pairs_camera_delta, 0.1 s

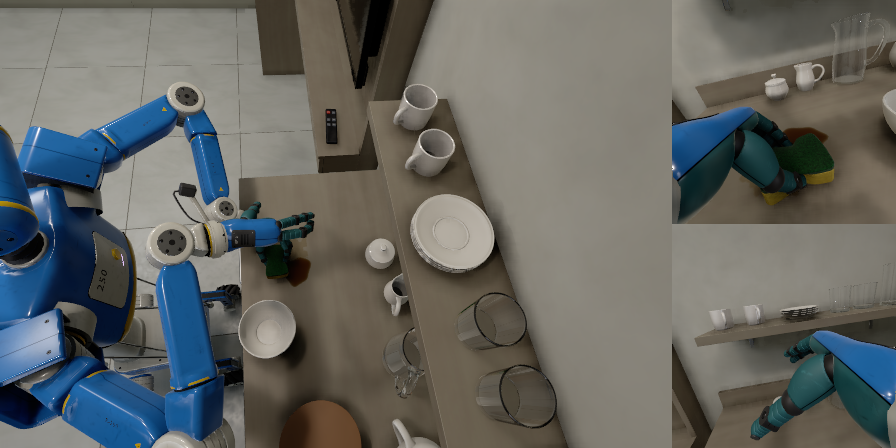R -107 -23 733, 33 -37 87, 94 24 -26, 96, tips 15 -12 123, 21 106 124, 4 106 125. L -173 105 1097, 18 80 57, -96 27 -7, 38, tips 15 -13 125, 21 -66 126, 4 -66 126. Base. Camera 1067, 9 -43 -90

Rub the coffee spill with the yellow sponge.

R: position x=+0 y=+0 z=+0 | L: position x=+38 y=-3 z=+6 grip=-15 thumb thumb_x=+0 thumb_y=-8 thumb_z=+0 index index_x=+0 index_y=+3 index_z=-1 middle middle_x=+0 middle_y=+5 middle_z=-2 | base forward=+0 left=+0 turn_left=+0.0
